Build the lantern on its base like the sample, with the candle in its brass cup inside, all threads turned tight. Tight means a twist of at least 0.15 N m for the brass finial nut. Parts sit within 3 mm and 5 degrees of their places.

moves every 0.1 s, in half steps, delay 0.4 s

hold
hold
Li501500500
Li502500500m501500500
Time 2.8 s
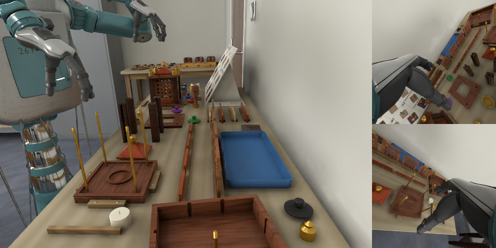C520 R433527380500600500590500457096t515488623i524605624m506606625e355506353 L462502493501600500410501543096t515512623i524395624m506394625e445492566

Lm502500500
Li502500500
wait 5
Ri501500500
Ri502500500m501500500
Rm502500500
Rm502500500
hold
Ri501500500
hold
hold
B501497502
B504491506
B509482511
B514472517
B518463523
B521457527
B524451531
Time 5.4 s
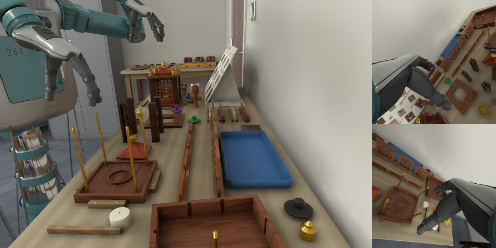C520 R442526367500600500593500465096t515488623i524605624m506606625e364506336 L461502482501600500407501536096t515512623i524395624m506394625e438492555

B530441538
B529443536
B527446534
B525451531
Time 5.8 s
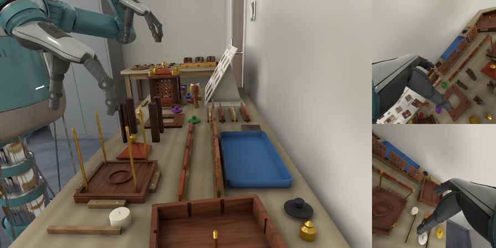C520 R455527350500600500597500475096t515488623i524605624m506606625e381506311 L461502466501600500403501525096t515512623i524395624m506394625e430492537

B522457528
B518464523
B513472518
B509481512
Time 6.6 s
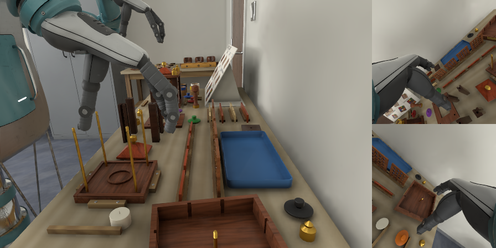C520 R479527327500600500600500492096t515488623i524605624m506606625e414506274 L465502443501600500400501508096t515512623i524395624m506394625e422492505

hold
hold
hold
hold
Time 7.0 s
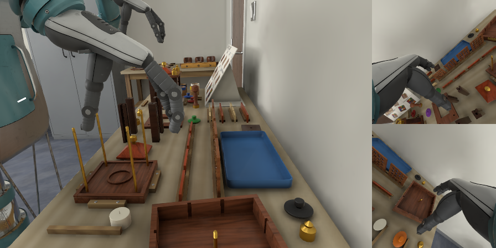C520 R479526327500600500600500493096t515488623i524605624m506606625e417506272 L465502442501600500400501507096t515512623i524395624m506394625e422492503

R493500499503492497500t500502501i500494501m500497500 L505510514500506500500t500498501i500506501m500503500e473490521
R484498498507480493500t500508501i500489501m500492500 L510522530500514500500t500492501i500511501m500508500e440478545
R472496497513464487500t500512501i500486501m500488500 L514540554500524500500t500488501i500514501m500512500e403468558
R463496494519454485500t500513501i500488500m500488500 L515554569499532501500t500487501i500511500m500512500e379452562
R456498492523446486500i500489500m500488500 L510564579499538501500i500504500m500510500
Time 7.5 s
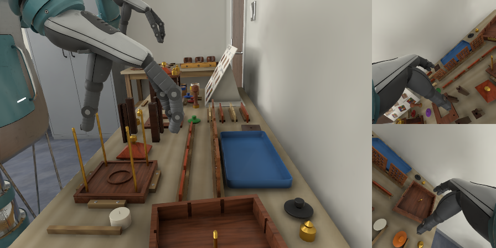C520 R479526326500600500600500493096t515488623i524605624m506606625e416506272 L465502442501600500400501507096t515512623i524395624m506394625e422492503

R456498492524444488500t500505499i500489500m500488500 L503568581499542499500t500495499i500502500m500505500
R460496494526446489500t500503498i500489500m500488500 L493570579499544499500t500498498m500503500
R466496494526452492500t500507499i500490500m500488500 L485572576499546499500t500499500i500505500m500505500
R477496494520464495500t500511500i500495500m500495500 L472574572500546497500t499500500i500501500m500501500
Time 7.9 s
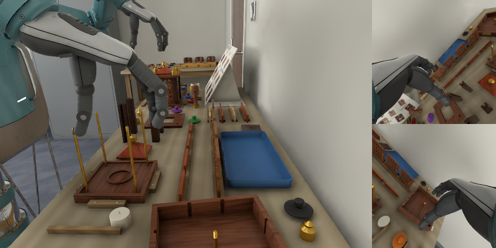C520 R475526326507599509598492515080t515498625i524591626m506595625e405505263 L468510452500600500403500523080t515502625i524409626m506405625e404486514

R487498496513476496500t500511500i500497500m500495500 L461574566499546496500t500495500i500502500m500502500
R493498499507486499500t500502500i500498500m500498500 L447572557500544497500t500499500i500498500m500498500
R494500500t500510499i499493499m500492499 L436570546500544500500
R497500500501498501500t500503500i500499500m500498500 L427570537500544500500
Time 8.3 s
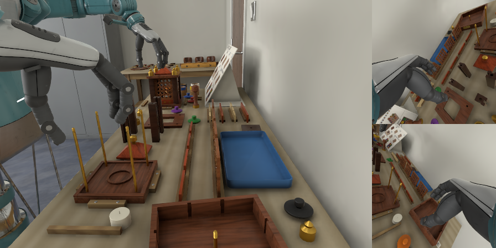C520 R466525326507596529585479549058t515506624i524578626m506580625e388498254 L466525468499600500415499552069t515496625i524412626m506411625e386466518

Rt500505500i500501500 L425570529500542500500
Rt500501500 L433572520501532499500
L449576514500524500500
L472582508501514501500
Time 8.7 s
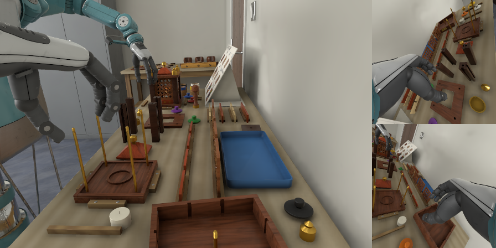C520 R464525325505593535578474557044t515515624i524573625m506575625e385497252 L456540481500600500435500576067t515494625i524412626m506412625e380461518

L489584503
L497568500
L501546499
L500526500
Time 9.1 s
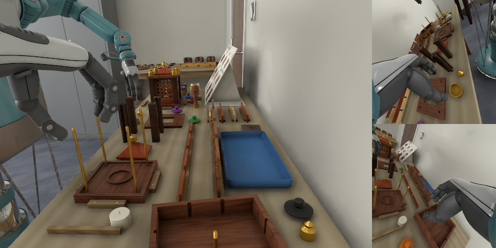C520 R464525325505593536578474557040t515519624i524574625m506574625e385497252 L442555485500600499454501589068t515495625i524411626m506411625e378464518

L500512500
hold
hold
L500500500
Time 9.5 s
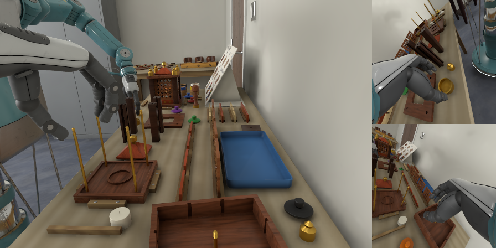C520 R464525325505593536578474557039t515520624i524574625m506574625e386497252 L441569486500600500456500590068t515495625i524411626m506411625e383472519

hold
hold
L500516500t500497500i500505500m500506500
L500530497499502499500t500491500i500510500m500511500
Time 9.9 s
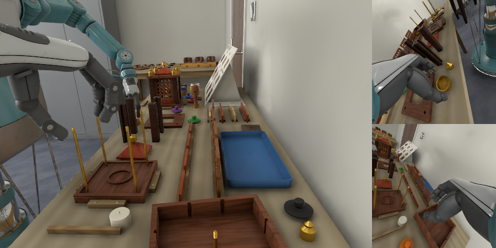C520 R464525325505593536578474557039t515520624i524574625m506574625e386497252 L441571486500600500456500590068t515495625i524411626m506411625e384473519

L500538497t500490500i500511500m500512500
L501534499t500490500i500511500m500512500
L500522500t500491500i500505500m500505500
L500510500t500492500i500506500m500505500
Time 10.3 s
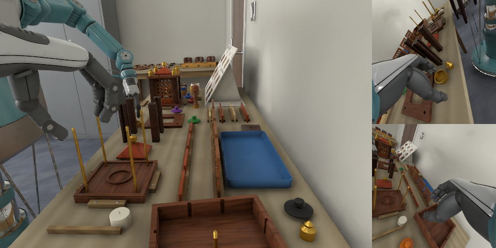C520 R464525325505593536578474557039t515520624i524574625m506574625e386497252 L441572486500600500456500590067t515494625i524412626m506412625e384473519

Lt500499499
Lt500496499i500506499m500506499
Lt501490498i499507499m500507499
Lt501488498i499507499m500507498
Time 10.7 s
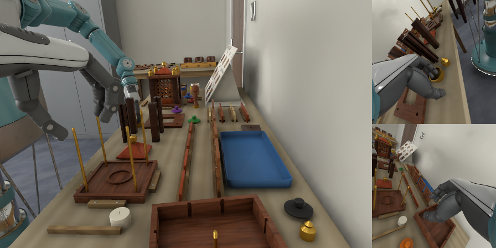C520 R464525325505593536578474557039t515520624i524574625m506574625e386497252 L441578485500600499457501590042t515483625i524425626m506426625e387478519

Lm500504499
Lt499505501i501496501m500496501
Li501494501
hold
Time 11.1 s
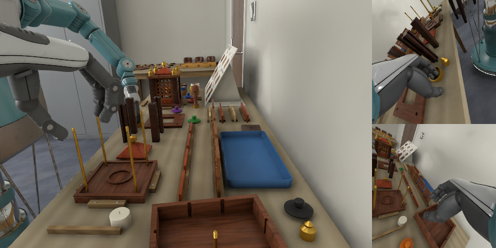C520 R464525325505593536578474557039t515520624i524574625m506574625e386497252 L441579485500600500457501590031t516477624i524431625m506431625e387478519

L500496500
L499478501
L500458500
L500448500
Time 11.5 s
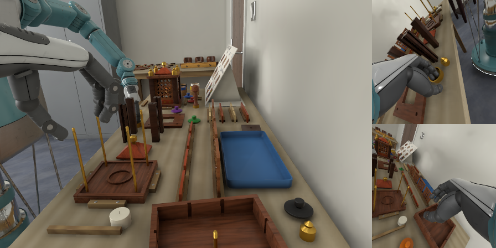C520 R464525325505593536578474557039t515520624i524574625m506574625e386497252 L441579485500600500457501590028t516474624i524431625m506431625e387478519

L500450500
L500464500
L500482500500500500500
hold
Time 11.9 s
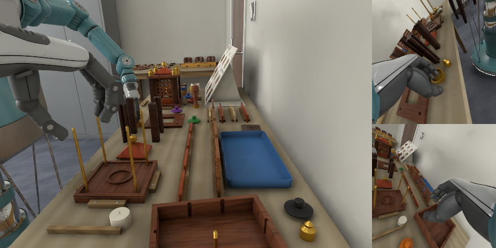C520 R464525325505593536578474557039t515520624i524574625m506574625e386497252 L441574485500600500457500590032t515477624i524429626m506430625e385475519

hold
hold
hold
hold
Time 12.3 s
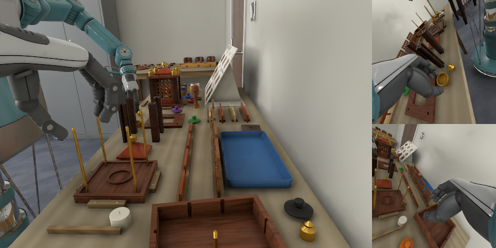C520 R464525325505593536578474557039t515520624i524574625m506574625e385497252 L441567485500600500457500590032t515477624i524429626m506430625e382470519

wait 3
L520496506500490500500t500505500i500496500m500495500
L542492512500476500500t500510500i500490500m500489500
L570486521500456500500t500515500i500485500m500485500
L587482526500442500500t500515500i500486500m500486500
L587480526501436501500t500510500
L576480521501438501500
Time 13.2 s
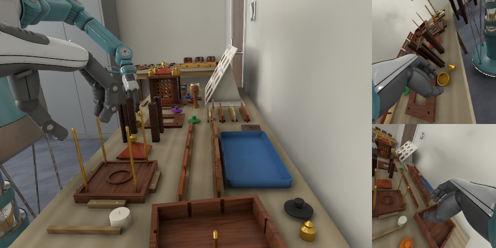C520 R464525325505593536578474557039t515520624i524574625m506574625e386497252 L442566486501600500455500589034t515477624i524429626m506429625e383471519

L561482516500440500500
L547484510499444499500
L538484508499446499500
L528484503500446500500
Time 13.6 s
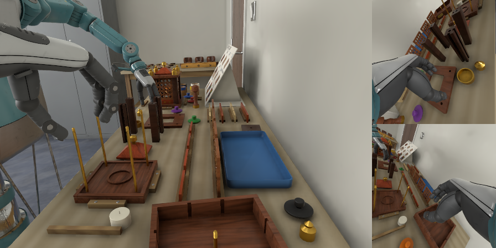C520 R464525325505593536578474557039t515520624i524574625m506574625e386497252 L458563491500600500426499567066t515494624i524413626m506413625e386473519

L521482502501444499500
L513480499501442499500
L501480496500436500500
L489478489500428500500
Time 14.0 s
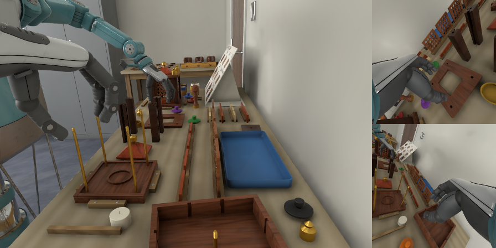C520 R464525325505593536578474557039t515520624i524574625m506574625e386497252 L469560493499600500405500532069t515495624i524412626m506411625e388474519

L472476483501426499500
L458476477501426499500
L441478471500426500500
L425480464500426500500
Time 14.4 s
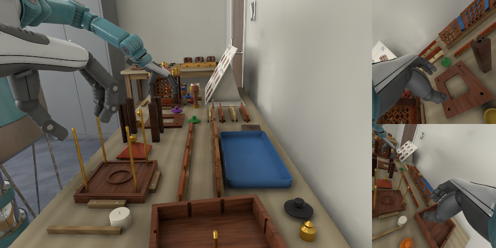C520 R464525325505593536578474557039t515520624i524574625m506574625e386497252 L471556493499600500400499491069t515495624i524412626m506411625e388475518

L413482459500430503500
L411492461500438503500
L425520469500452503500
L446552480500468503500
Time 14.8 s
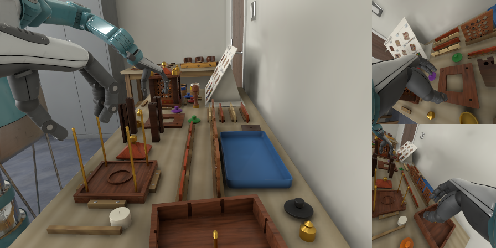C520 R464525325505593536578474557039t515520624i524574625m506574625e386497252 L463551488500600500418500442069t515495624i524412626m506411625e390477518

L472582488500484503500e520548489
L490592496
L500578500
R500500500 L499554501
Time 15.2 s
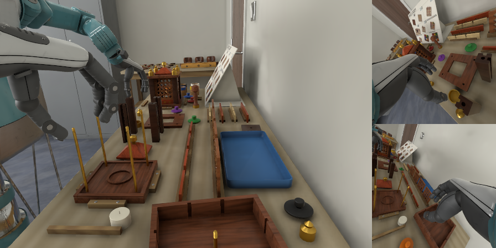C520 R464525325505593536578474557039t515520624i524574625m506574625e386497252 L447550481501600500451500413069t515495624i524412626m506411625e394484517

L499530501
L499514499
hold
hold
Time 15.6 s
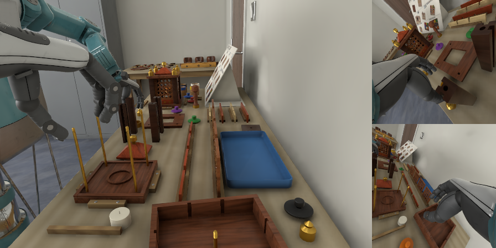C520 R464525325504593536578475557039t515520624i524574625m506574625e386497252 L443566479500600500457500410069t515495624i524412626m506411625e397493515

L501516501t500498500m500501500
L503530503501500501500t500492500i500506500m500507500
L501538501t500487500i500511500m500512500
L503534500t500488500i500511500m500512500
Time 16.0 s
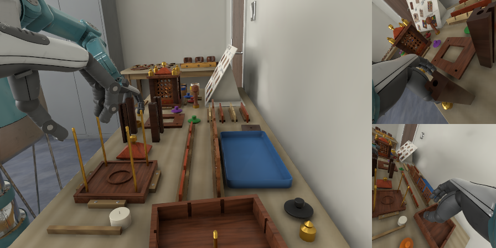C520 R464525325505593536578474557039t515520624i524574625m506574625e386497252 L443570479500600500457500410069t515495624i524412626m506411625e397495514

L500522500t500489500i500511500m500512500
L500510500t501500500i500501500m500501500
L500504500t500497499i500501499m500501499
L500504500t500491498i499502499m500502498
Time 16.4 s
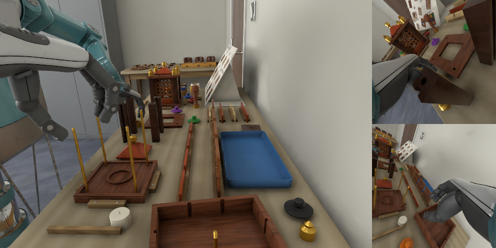C520 R464525325505593536578474557039t515520624i524574625m506574625e386497252 L444575479499600500457500410057t515489624i524417626m506417625e398498513

Lt500489498i499504499m500504498
Lt501488498i499507499m500507498
Lm500508499
L500488500
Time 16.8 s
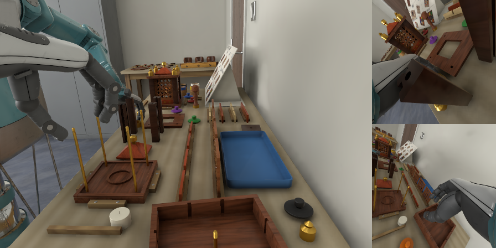C520 R464525325505593536578474557039t515520624i524574625m506574625e386497252 L444578479499600500457500410045t515483624i524423626m506424625e398500512

L500468500
L500450500t500488499
L500444500
L500454500
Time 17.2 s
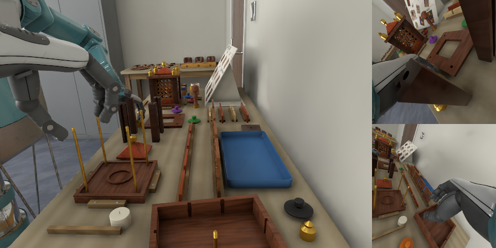C520 R464525325505593536578474557039t515520624i524574625m506574625e386497252 L444579479499600500457500410042t515481624i524425625m506425625e398500512

L500474500
L500490500
hold
hold
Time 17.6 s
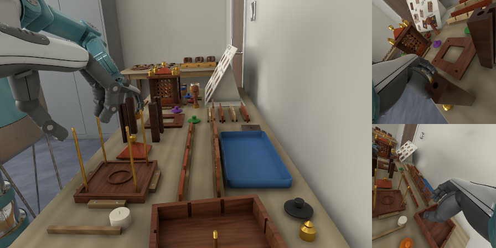C520 R464525325505593536578474557039t515520624i524574625m506574625e386497252 L444569479500600500457500410042t515482624i524425625m506425625e397495514

hold
L501480499
L501456499
L504430499
L509414494500502500500
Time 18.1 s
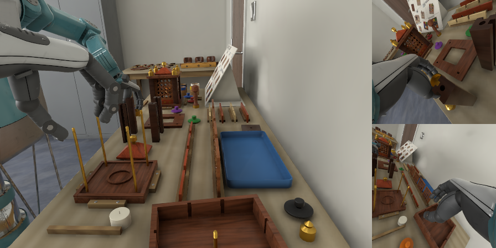C520 R464525325505593536578474557039t515520624i524574625m506574625e386497252 L444567479499600500457500410042t515482625i524425625m506425625e397494515

L527412482500506500500
L548422467500510500500
L570442448500514500500e565534472
L583460436500518500500
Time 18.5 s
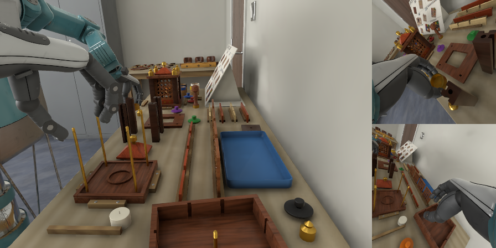C520 R464525325505593536578474557039t515520624i524574625m506574625e386497252 L444559479500600500457500410042t515482625i524425625m506425625e396490515

L586474427500522500500e588538450
L583482422500524500500e588524444
L577484413500526500500e587512440
L570486406500526500500e583500439
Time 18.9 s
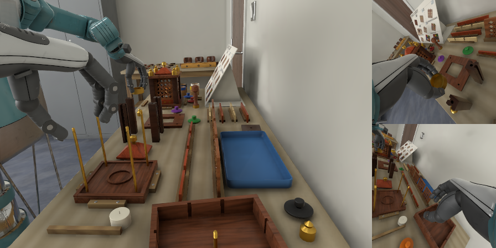C520 R464525325505593536578474557040t515520624i524574625m506574625e386497252 L453543473500600500451500413042t515482625i524425625m506425625e403491513

L559486400499528499500e579482437
L548486397499528499500e573466437
L531484391499530499500e569456436
L517484388500530500500e563450433
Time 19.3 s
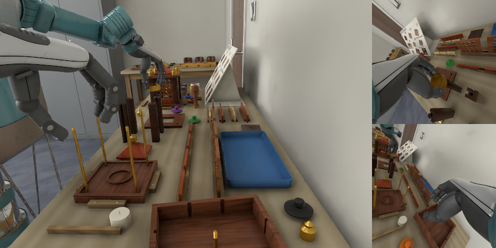C520 R464525325505593536578475557040t515520624i524574625m506574625e386497252 L470538457499600500437500422042t515482625i524425625m506425625e422497502

L500484385500530500500e557444430
L486484385499530499500e549440427
L470484389497528500500e542438426
L459486395499526501500e535434421
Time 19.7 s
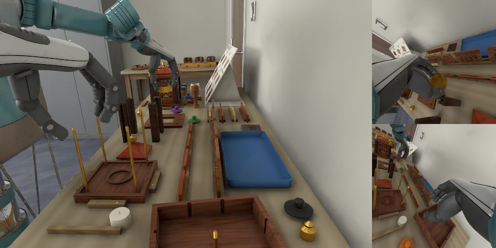C520 R464525325505593536578475557040t515520624i524574625m506574625e386497252 L480535435499600500423500437042t515482625i524425625m506425625e438491488

L446488399500524500500t499488498i500505500m500506499e529442415
L439492403500524500500e521450410
L435508410499522501500e515476412
L437526419499520501500e511504417
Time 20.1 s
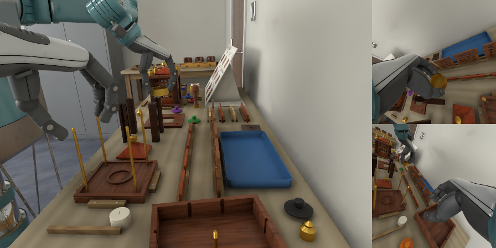C520 R464525325505593536578475557040t515520624i524574625m506574625e386497252 L478532411500600501411500454042t515482625i524425625m506425625e448479472

L446556436499516501500
L460578453500512500500
L472598471
L483608483500504500500t502488498m500507498
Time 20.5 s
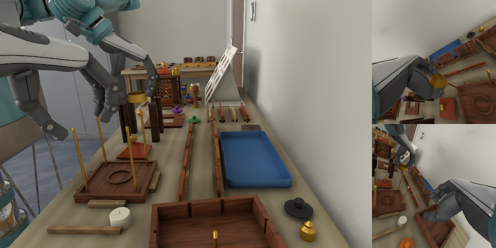C520 R464525325505593536578474557040t515520624i524574625m506574625e386497252 L466531391500600501405500470042t514481624i524425626m506424625e453469454

L487610490
L489606491
L493584496497502500500
L497558497
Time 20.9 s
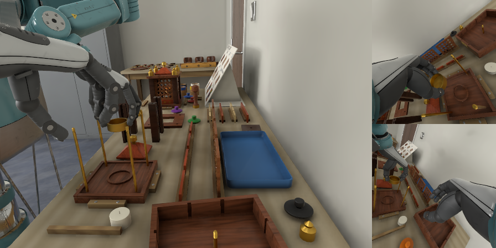C520 R464525325504593536578475557040t515520624i524574625m506574625e386497252 L457546381499600501402500479042t514481624i524425626m506424626e454479441

L500530500
L500512500500500500500
hold
L500500500
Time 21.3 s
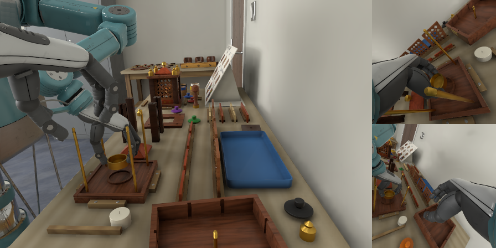C520 R464525325505593536578474557040t515520624i524574625m506574625e386497252 L454568379499600501402499480042t515482624i524425626m506425625e452493437

L500500500
hold
hold
L500500500
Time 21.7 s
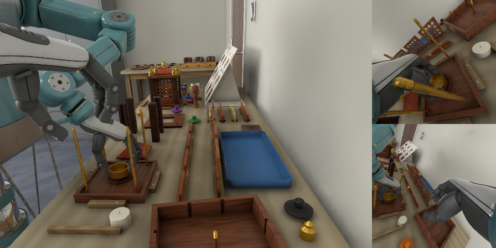C520 R464525325505593536578474557040t515520624i524574625m506574625e386497252 L454572379499600500402499480042t515482624i524425626m506425625e451496437

L500502500499502501500
L500506500
L500508500499500501500
L500508500
L500506500
L499506501
L499508501
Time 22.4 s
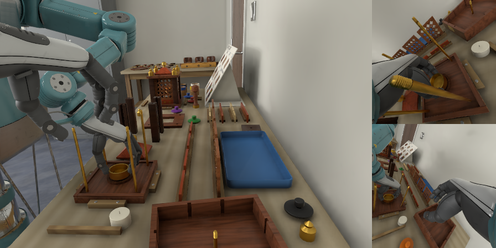C520 R464525325505593536578474557040t515520624i524574625m506574625e386497252 L454573379499600500402499481042t515482624i524425626m506425625e451496438

L500506500
L500500500
hold
hold
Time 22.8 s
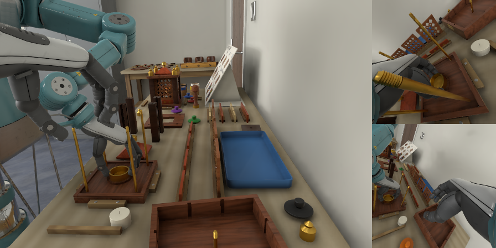C520 R464525325505593536578474557040t515520624i524574625m506574625e386497252 L454574379498600499402498481042t515482624i524425626m506425625e451497438

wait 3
Rt500499500i500501500m500501500 L500498500t502489498m500505499
Rt500493500i500507500m500507500 Lt501495500i500502500m500502500
Rt500490500i500510500m500509500 Lt499500500i500499500m500499500
R499504501i500508500 Lt499501500i500499500
R500518508496506501500 L500498500t499501500i500498500m500498500
R498540518490512501500 L500494500t500502500i500498500m500498500
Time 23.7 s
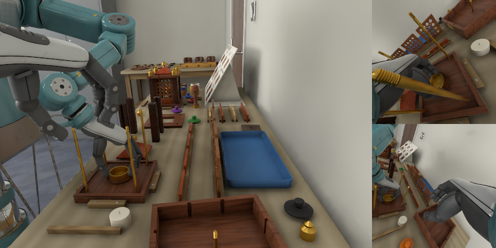C520 R464525325505593536578474557040t515520624i524574625m506574625e386497252 L454574379498600499402498481042t515482624i524425626m506425625e451498438

R498570533482522504500 L501478501t500504500i500496500m500496500
R498594544477530505500 L501456501t500507500i500493500m500494500
R499604551476534507500 L507428501500502500500t500505500
R499606551474534508500 L514404503499506499500e515438521
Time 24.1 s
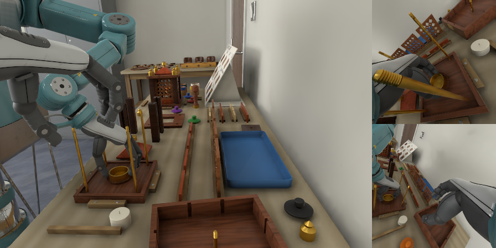C520 R464526326505594535579475556058t515510624i524583625m506583625e386497253 L454574379498600499402498481045t515483625i524424626m506423625e451498438

R499606548476534510500 L528394509497512497500e514424537
R501600547476532510500 L542398517496518496500e508422554
R501580538480526508500 L560410528493524493500e499430576
R501556527486518505500 L573424538492532491500e489438597
